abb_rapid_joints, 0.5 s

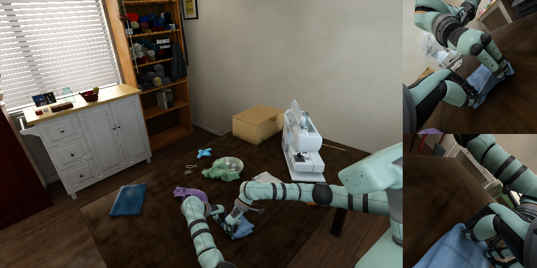R joints 97 5 -50 51 102 -72 -14, 585 208 24, 0 10 -99, 3 99 10, 0, tips 13 31 105, 17 43 105, 4 43 106. L joints 77 48 -30 57 139 -105 -41, 662 203 25, -1 -21 -98, 3 98 -21, 0, tips 13 -30 105, 19 -42 105, 4 -44 105. Torso joints 79. Base. Camera 84 600 845, 77 -44 -47, -54 -84 -8
T_ROB_R: MoveAbsJ [97.2,5.4,-49.8,51.4,101.6,-72.4,-13.8], vmax, fine, tool0;
T_ROB_R: g_MoveTo 0.0;
T_ROB_R: Set_thumb [13.2,30.8,104.9];
T_ROB_R: Set_index [17.3,42.7,105.3];
T_ROB_R: Set_middle [3.8,42.6,105.9];
T_ROB_L: MoveAbsJ [77.2,47.8,-30.3,57.1,139.3,-104.9,-41.5], vmax, fine, tool0;
T_ROB_L: g_MoveTo 0.4;
T_ROB_L: Set_thumb [12.7,-29.7,105.2];
T_ROB_L: Set_index [18.7,-41.8,105.4];
T_ROB_L: Set_middle [3.6,-43.6,105.3];
Set_torso [78.8];
Set_base [0.0,0.0,0.0];

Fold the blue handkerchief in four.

T_ROB_R: MoveAbsJ [99.2,3.1,-50.2,47.4,101.5,-73.0,-14.1], vmax, fine, tool0;
T_ROB_R: g_MoveTo 23.5;
T_ROB_R: Set_thumb [12.3,20.8,103.9];
T_ROB_R: Set_index [17.5,57.5,104.5];
T_ROB_R: Set_middle [3.7,57.9,105.0];
T_ROB_L: MoveAbsJ [77.9,48.5,-31.3,57.4,138.1,-105.7,-40.5], vmax, fine, tool0;
T_ROB_L: g_MoveTo 23.4;
T_ROB_L: Set_thumb [12.5,-21.8,105.2];
T_ROB_L: Set_index [17.9,-58.5,105.2];
T_ROB_L: Set_middle [3.5,-57.5,105.3];
Set_base [0.1,-0.1,0.0];
